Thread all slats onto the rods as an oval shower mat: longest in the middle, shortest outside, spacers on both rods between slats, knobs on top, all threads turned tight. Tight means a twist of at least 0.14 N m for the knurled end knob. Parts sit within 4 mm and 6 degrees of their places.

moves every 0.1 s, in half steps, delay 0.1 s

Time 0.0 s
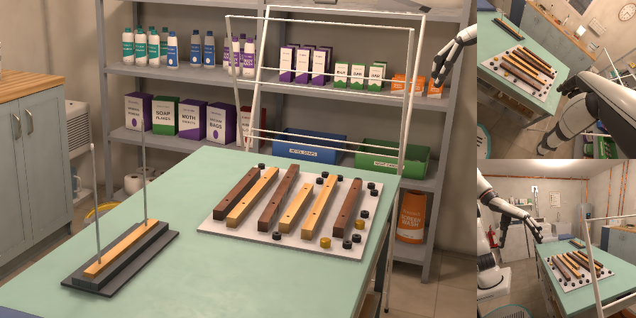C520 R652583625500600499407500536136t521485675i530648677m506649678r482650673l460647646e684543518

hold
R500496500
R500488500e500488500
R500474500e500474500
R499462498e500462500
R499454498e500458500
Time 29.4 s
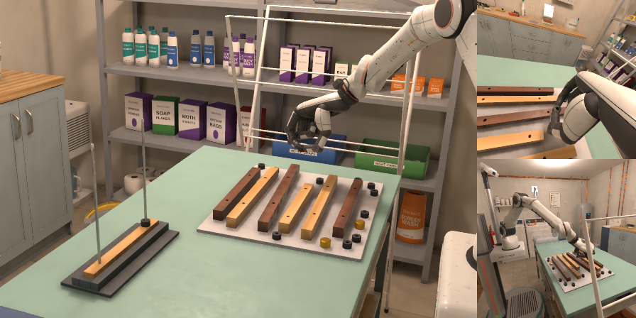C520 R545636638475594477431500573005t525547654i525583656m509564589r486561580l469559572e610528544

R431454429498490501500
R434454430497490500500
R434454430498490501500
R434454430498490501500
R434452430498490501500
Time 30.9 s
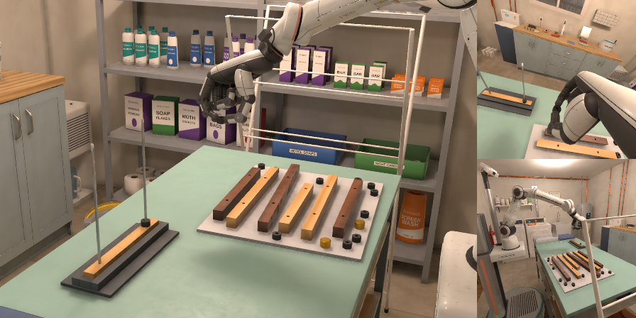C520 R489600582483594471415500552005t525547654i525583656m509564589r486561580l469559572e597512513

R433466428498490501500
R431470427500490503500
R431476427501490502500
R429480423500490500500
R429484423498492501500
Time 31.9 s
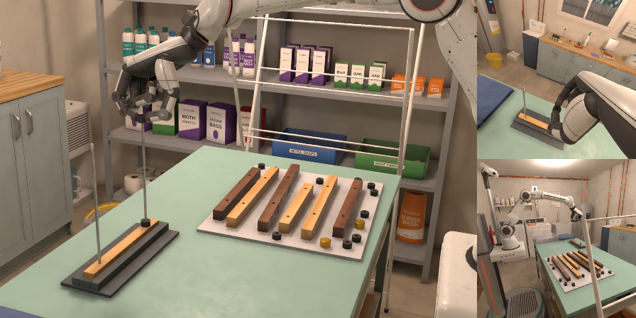C520 R448590541489594468407501536005t525547654i525583656m509564589r486561580l469559572e579518506

R434498430500492503500
R449498446500494503500
R466498463
R485498484
hold
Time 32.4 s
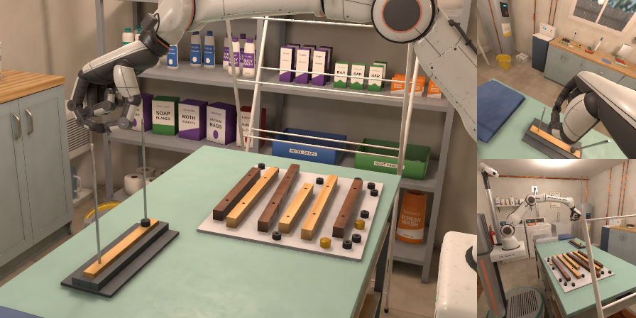C520 R432590524491594468404501529005t525547654i525583656m509564589r486561580l469559572e568525503

hold
R502498503498500501500
hold
R503498500
hold
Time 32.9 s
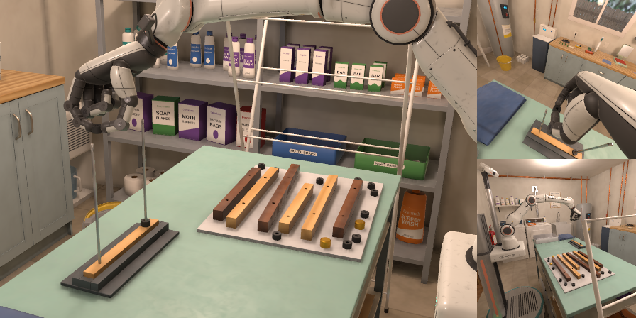C520 R431590524490594467404500529005t525547654i525583656m509564589r486561580l469559572e568526503

hold
R504496502
R505496504
hold
hold
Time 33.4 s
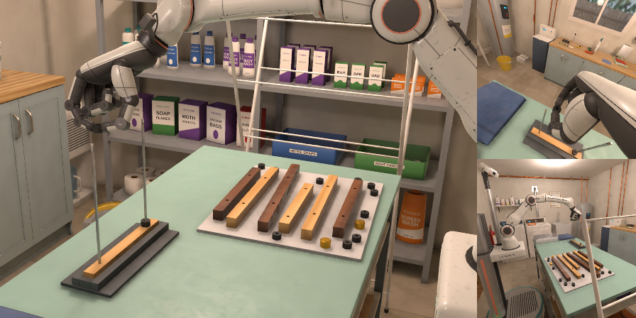C520 R432589524490594467404500529005t525547654i525583656m509564589r486561580l469559572e568525503

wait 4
R498502484
R493508468
R493514468
R496516478
R499516488
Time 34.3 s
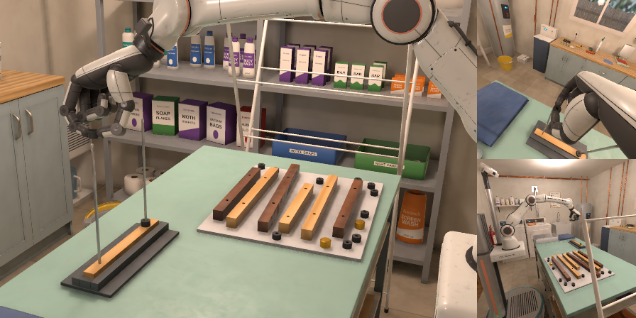C520 R430591519490594467404500529005t525547654i525583656m509564589r486561580l469559572e567525501

R500514497
hold
R504500502
hold
R503498500
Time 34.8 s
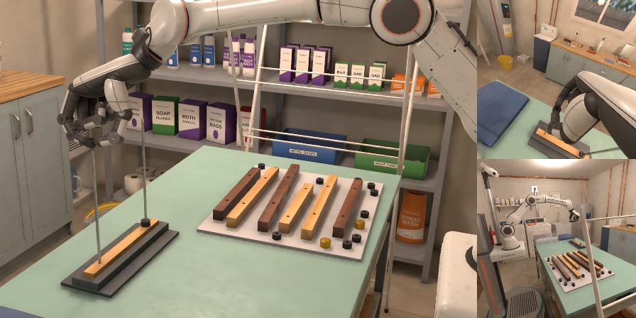C520 R430595518490594467404500529005t525547654i525583656m509564589r486561580l469559572e567526501

R503502500
R503518500
R503540500
R503566500
R503586500
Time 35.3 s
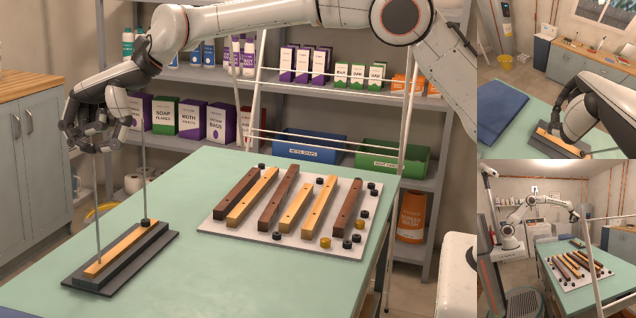C520 R430599518490594467404500529005t525547654i525583656m509564589r486561580l469559572e567526501

R503600500
R501600502
R503600500
R503600500
R503602500
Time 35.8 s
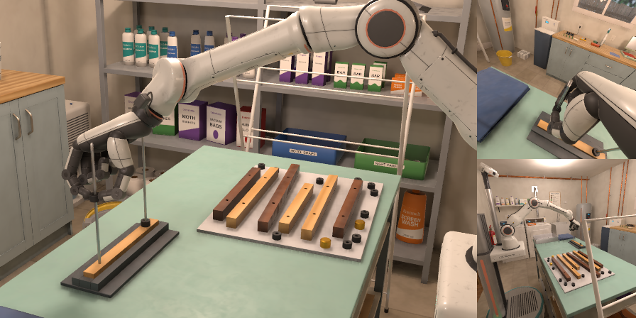C520 R430626517491594467404501529005t525547654i525583656m509564589r486561580l469559572e561532503

R503602500
R501596502
R501586502
R503564500
R503538500
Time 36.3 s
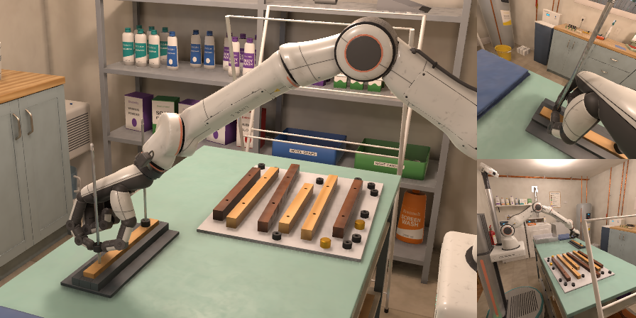C520 R430653517491594467404501529005t525547654i525583656m509564589r486561580l469559572e554543505

R503516500
hold
R501500502
hold
Rt500505498i501495498
Rt500502499i501498499
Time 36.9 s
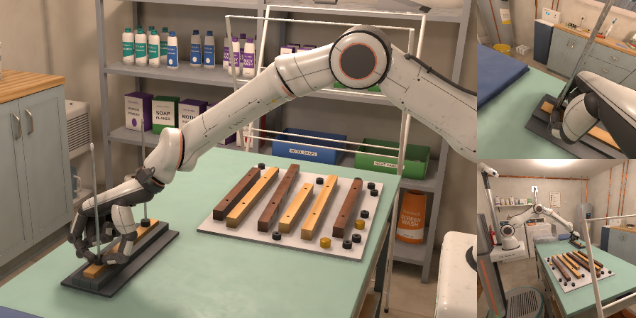C520 R430659518490594467404500529005t525547654i525583656m509564589r486561580l469559572e553545506

Rt500499500i500501500
Rt500499500
Rt500498500i499502500
Rt500497500i500503500
R504496502t500494501i499508500m500499503r500499502l500499502
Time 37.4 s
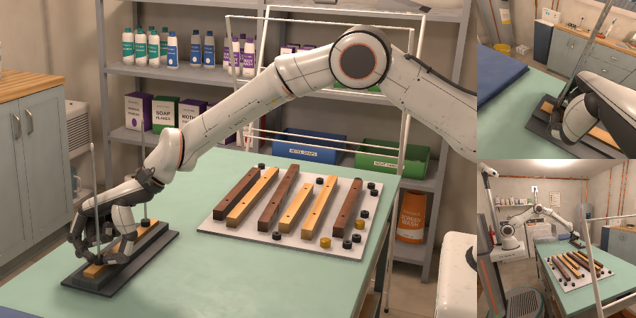C520 R430659518490594467404500529008t525545653i525585656m509564589r486561580l469559572e552545506

R508482517t499490502i499509500m500499508r500498506
R514464532t498492501m500497510r500498505l501497507
R534450537t499499500m500499510r500498509l501499504
R552450528m500500508l501498507
R553458510r500499506l501499506
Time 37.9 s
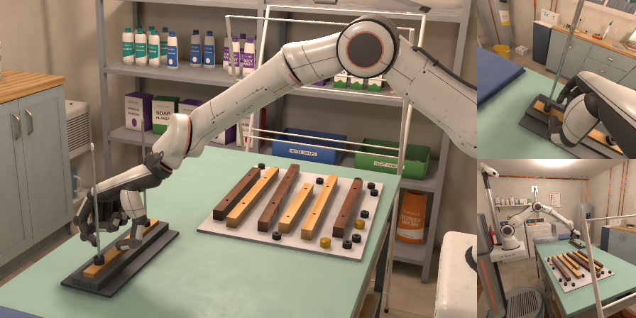C520 R435651524490594467404500529019t524537655i524595656m509561601r486557589l469557578e556541507

R542474493t500501500m500500503l501498504
R526488491r500500502l501500502
hold
hold
Rl500500501
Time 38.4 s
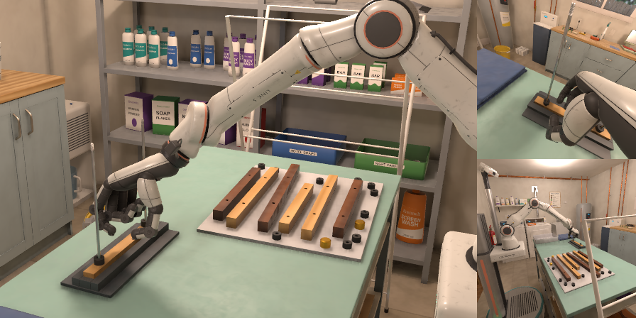C520 R442646523490594467404500529018t524538655i524595656m509561605r486557593l470555584e563532507

Ri500500501
Rt500497505i499505508m499500506
Rt500483517i501522519m498504529
Rt501463522i503540520m498535559
Rt501456514i506541510m500567560
